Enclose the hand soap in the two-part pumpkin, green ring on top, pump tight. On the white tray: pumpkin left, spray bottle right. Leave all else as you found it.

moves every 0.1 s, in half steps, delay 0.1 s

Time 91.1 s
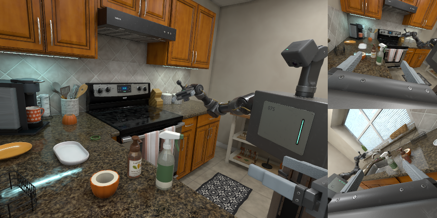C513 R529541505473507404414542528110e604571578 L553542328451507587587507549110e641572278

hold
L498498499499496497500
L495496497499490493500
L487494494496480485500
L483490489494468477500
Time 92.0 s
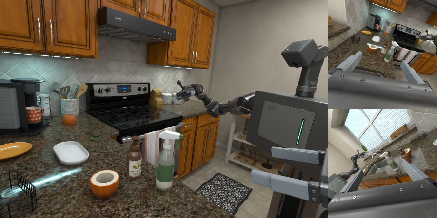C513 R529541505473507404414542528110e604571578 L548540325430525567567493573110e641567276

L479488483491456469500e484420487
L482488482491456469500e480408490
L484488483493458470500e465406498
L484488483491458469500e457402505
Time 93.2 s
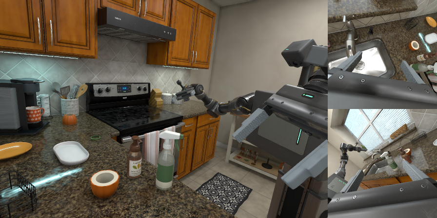C513 R529541504473507404414542528110e604571578 L539533315438578493478492597110e628500285

L496490489492472480500e477424564
L499494493495482488500e486454542
L501498494498490495500
L500500496499496497500
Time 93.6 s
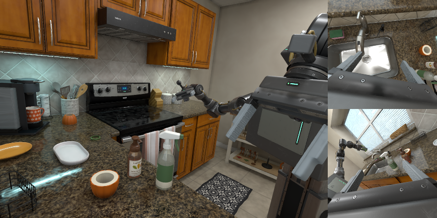C513 R529541505473507404414542527110e604571578 L538531313450584479461500592110e623483298

hold
L500500500
hold
hold
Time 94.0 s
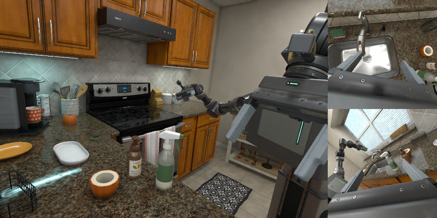C513 R529541505473507404414542527110e604571577 L538531313451585479460500592110e623483298

B493500493
B479500479
R505498503 L504498502 B463501462
L512492508 B451502449
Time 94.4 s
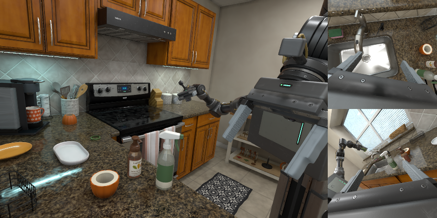C513 R535542509470508405415543530110e610571579 L537532317451585481463500593110e623483300

R517494511 L514488512 B447503446
B451502451
R497500496 B463501464
B479501480
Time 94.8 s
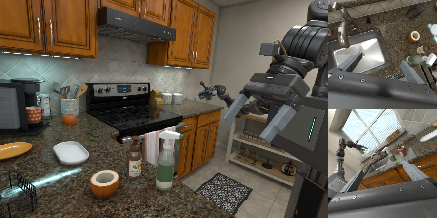C513 R571541533456506410420542542110e652571589 L545529343447584487477501597110e624483311

R485502490 L488510489 B497500490
R486504493 L489508495 B514500489
B530500477
R494504504 B543499465
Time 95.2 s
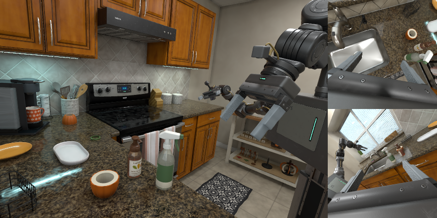C513 R574541535453507412422542546110e662571591 L541530347447584490481500598110e622483314

L491504504 B553498454
L491504504 B560497449
R496502503 B565497447
B566497447
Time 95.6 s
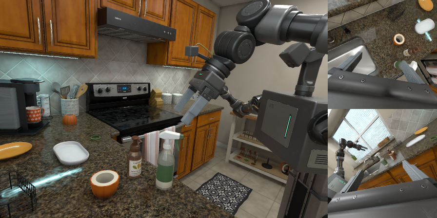C513 R565541549442507419428542556110e661571592 L507531366447584497494500600110e587483322

B561497450
B553498455
B544499464
B531499475
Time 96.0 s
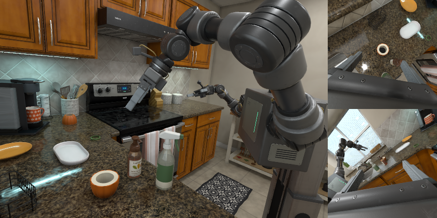C513 R556542566430507429437543565110e657571594 L472531394447585504509500600110e540483340

L507496495 B517500485
R505496494 L508496493
hold
hold
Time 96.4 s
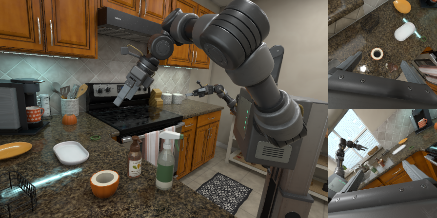C513 R555541569428507430439543567110e657571594 L466531399447585506512500599110e533483343

hold
hold
hold
hold
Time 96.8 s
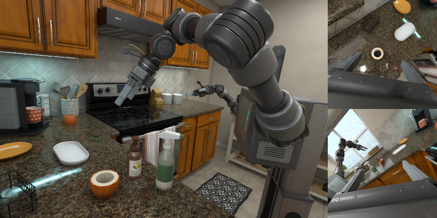C513 R555541568429507430439542567110e657571594 L467531398447585506512500599110e533483343

hold
hold
R498502499
R494504499499500497500
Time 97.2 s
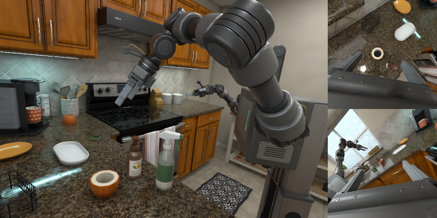C513 R555541568429507430439542567110e657571594 L467531398447584506512500599110e533483343

R491506495497500496500
R487508494497500496500e490504502
R482512491496500494500e485504504
R477516488496500491500e479504505
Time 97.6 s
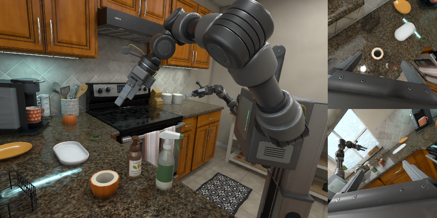C513 R553543567429508430440545566110e656571594 L467531398447584506512500599110e533483343

R473520486494500490500e479504505
R470524485493500487500e478504504
R467526481494500486500e474500507
R463528479494500486500e470502507
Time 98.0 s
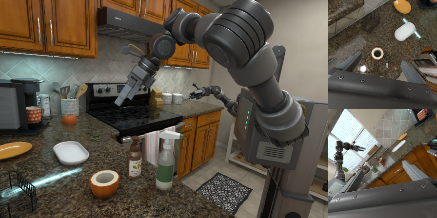C513 R548547565430510430444552564110e652572595 L467531398447584506512500599110e533483343

R460532478495500484500e468504506
R457534478493502483500e463504506
R454534477496504482500e462506505
R451534477496506485500e455508504
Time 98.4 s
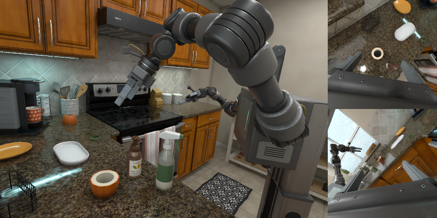C513 R538554559431516430452562562110e643573597 L467531398447584506512500599110e533483343

R449530481500508487500e452510503
R445526484503510490500e448512501
R443522485508510493500e440514499
R441516484512510495500e434512498
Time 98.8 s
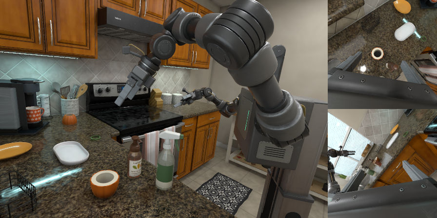C513 R529559556429522433459565565110e635574597 L467531398447584506512500599110e533483343

R437508482513510497500e428508497
R437504479516510499500e424504495
R436498477521510499500e420496495
R437492475522508500500e416486493
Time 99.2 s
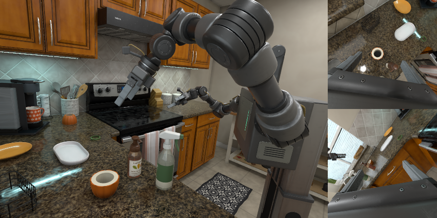C513 R516561552425529441465558573110e621576596 L467531398447584506512500599110e533483343

R437486470524508501500
R434480462526506502500
R433476446525504504500
R429470424521502504500e395460476
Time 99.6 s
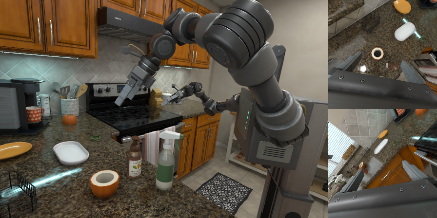C513 R503558545422538450468544584110e603572595 L467531398447584506512500599110e533483343

R429468392516500504500e389454467
R430462359510496503500e377448451
R439462328504492504500e375444437
R451466309503490504500e379436428
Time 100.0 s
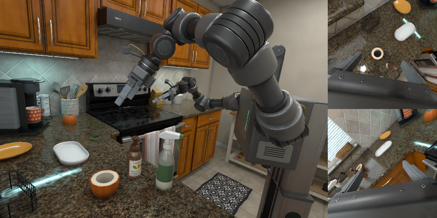C513 R488552522422541453466535587110e580564587 L467531398447584506512500599110e533483343

R470470306504488504500e391428423
R488476310504488504500e402424415
R501482321506490505500e414420412
R510490337508492506500e428418412
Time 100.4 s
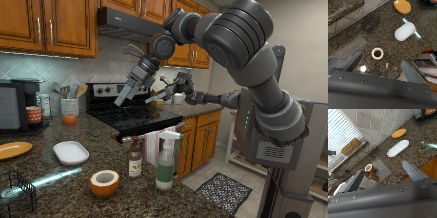C513 R483546484424540449459531586110e557549571 L467531398447585506512500599110e533483343

R518496352512492508500e439418411
R523502370512494508500e452418413
R524506386513496509500e464422417
R524510404512496511500e472426419
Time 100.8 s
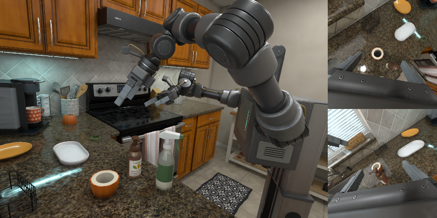C513 R486546455424540449453521586110e545532553 L467531398447585506512500599110e533483343

R522514421512498511500e481432426
R519514436511498510500e489438434
R517514448511498510500e493444438
R514514460511500510500e497452447
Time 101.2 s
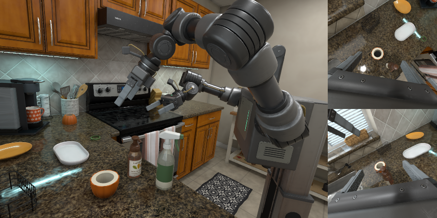C513 R490548439422538451451510587110e540518538 L467531398447585506512500599110e533483343

R511512470509500509500e499460453
R509510478508500506500e501468462
R505506485506500505500e501476471
R505506491e501484480
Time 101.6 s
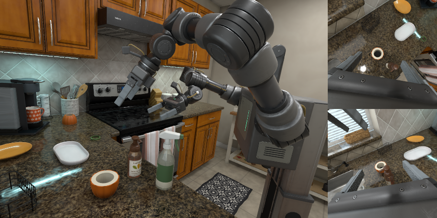C513 R493551433419536454450501587110e540509527 L467531398447584506512500599110e533483343

R503504495501500503500e501490489
hold
hold
hold
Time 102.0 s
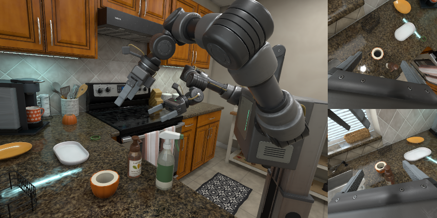C513 R493551432419536454451500587110e540508525 L467531398447584506512500599110e533483343

R499514502500498500480 L503500513499508497484e505492507
R498532504500496500500 L508500529497516492500e510482516
R496562507500492500500 L513504549495528488500e510472530
R495584511500488500500 L517510564493540483500e508466542
R494604513500484500500 L518520567489546481500e502472546
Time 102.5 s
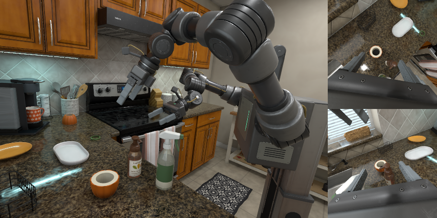C513 R493557432420536452448500585090e539514528 L469531403452587510522501598094e534480346

R493610510500484500500 L516528562489548481500e490488546
R493610510500484500500 L515540550488548480500
R494610508500484500500 L514550539487550482500
R495608509499484502500e516598535 L513560527484548483500
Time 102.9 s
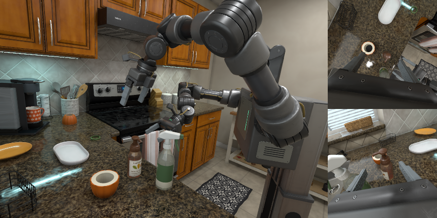C513 R491579435426536444440500580090e538537539 L472536415468593516553503585094e533476356

R495606509499484502500 L512568522483548485500
R496588507499486502500 L510574516483548485500
R496566507500490500500 L509578513482548487500
R498542504 L507580508482548487500
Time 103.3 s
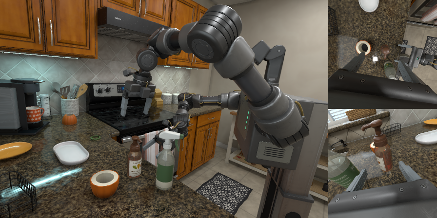C513 R490600436432536436432500573090e541555544 L474550420484598513578504562094e527480364

R500524500500496500500 L507578508482546487500
R500510500 L508568506484540487500
L506554505487534491500
L504536504492522494500
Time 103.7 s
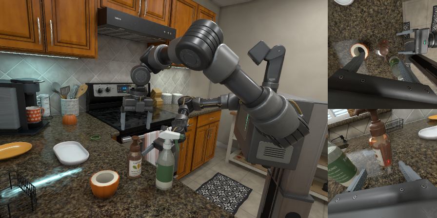C513 R490606437434536434429499571090e542560544 L475567422498600503595501531094e520486376

L502518501496512498500
hold
L501502498500502500500
hold
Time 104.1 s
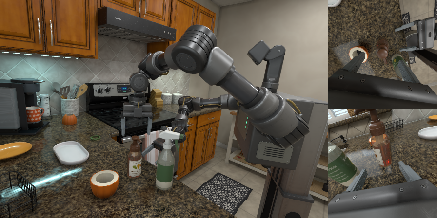C513 R490606437434536434429499571090e542560544 L476571422500600500597500522094e519487377

hold
hold
R490502493
R479506485 L500500500
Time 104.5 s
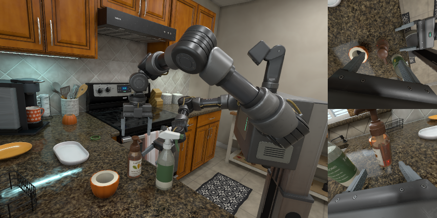C513 R490606437434536434429500571090e542560544 L476571423500600500597500522094e519487378

R462512474 L498512504500502500500
R451518464 L495528509500504500500
R447522458498502499500 L495548511500504500500
R450524457e486512439 L494562508500504500500
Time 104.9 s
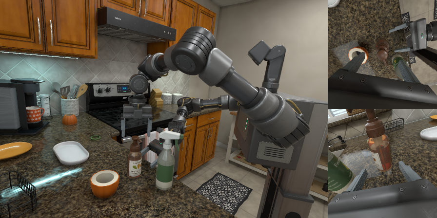C513 R483608432434536434429500571090e540561538 L476573423500600500598500521094e518489378

R459522461e488510445 L499564502
R466518465 L500554500e479540494
R479514476 L503536499e482534491
R487506487 L502520501e487524494
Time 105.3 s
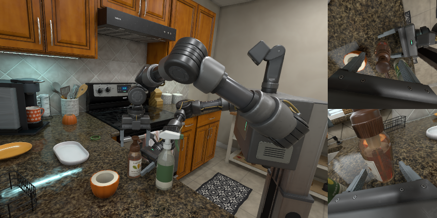C513 R474613424434536434430500571090e538564526 L475585424500600500598500519094e514496378

L502510501e495512497
Le498506499
R500498500
R500498500500500500460 L500498500500500500460
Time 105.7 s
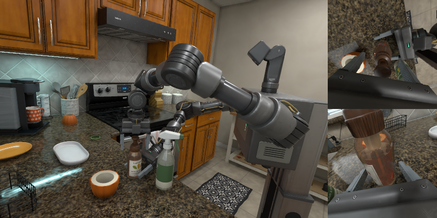C513 R472614422434536434430500571090e538565524 L475588424500600500598500519094e512499378

R501498498500500500460 L500500500500500500460
R500500500500500500460 L500500500500500500460
R500500500500500500460 L502500501500500500460
R500500500500500500460 L500498500500500500460
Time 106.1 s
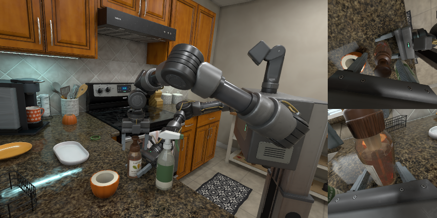C513 R472614422433536435430500571060e538565524 L475588424500600500598500519067e512499378

R501500498500500500490 L500498500500500500460
R501500498500500500490 L500500500500500500460
R502500501502498501490 L500500500500500500490
L500500500500500500490
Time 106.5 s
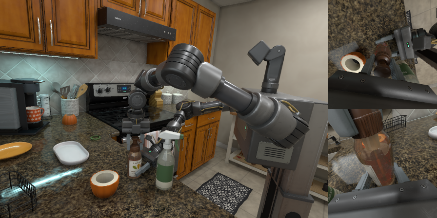C513 R472614422433536435430500571057e538565524 L475588424500600500598500519041e512499378

L500500500500500500490
R502500501500500500500
hold
hold
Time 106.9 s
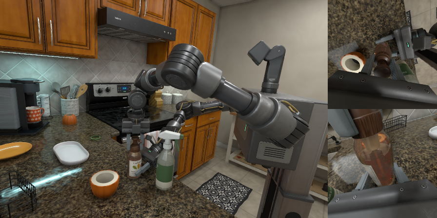C513 R472614422434536434430500571057e538565524 L475588424500600500598500520041e512499377

hold
hold
L500500500499478502500
L500500500499452502500
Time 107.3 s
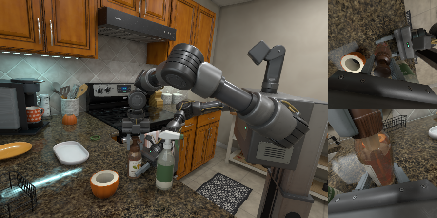C513 R472614422434536434430500571057e538565524 L475588424500600500598500519041e512499378

L500500500500418500500
L498500499500396500500
L498500499500386500500e495510497
L500500500499384502500e498502499
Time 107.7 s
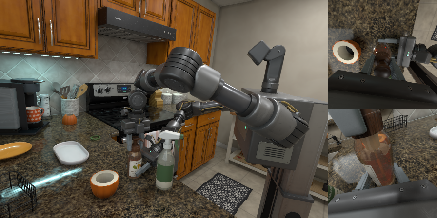C513 R472614422434536434429500571057e538564524 L475588424500600500578500563041e511502376

L500500500499384502500
L500500500499382502500e500500500
L498500499500382500500e502496501
L498500499500384500500e503494504
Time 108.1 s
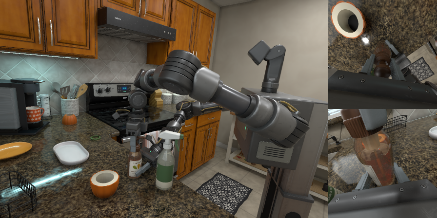C513 R472614422434536434430500571057e538564524 L475588424500600500508500600041e510503376

L498500499499384502500e500500500
L498500499499384502500e502496501
L498500499499384502500
L498500499499384502500e501498503
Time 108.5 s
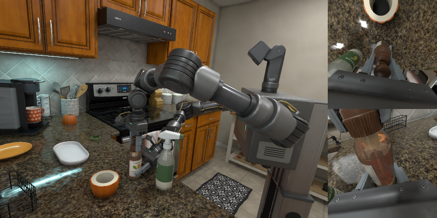C513 R472614422434536434430500571057e538564524 L475588424500600500433500574041e511502376

L498500499499382502500
L498500499499382502500e502496501
L498500499499384502500e502498501
L498500499499384502500e504492502
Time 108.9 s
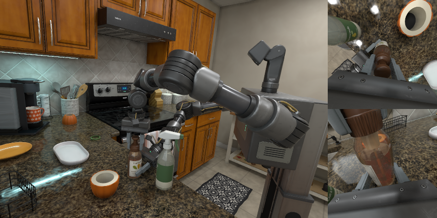C513 R472614422434536434430500571057e538564524 L475587424500600500400500493041e511503376

L498500499499382502500
L498500499499384502500e502494501
L498500499499384502500
L499500497499386502500e499504497
